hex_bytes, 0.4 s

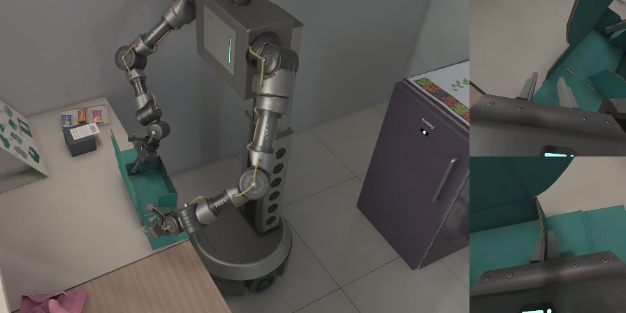R -371 1421 1407, -52 81 -26, -44 0 90, 2. L -273 1394 1097, -63 64 43, 57 0 82, 40. Base. Camera 1457, 2 69 73, 100 -3 0

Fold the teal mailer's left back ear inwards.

800800800800800800FFF87C8A596E7ED804816AE8800800800
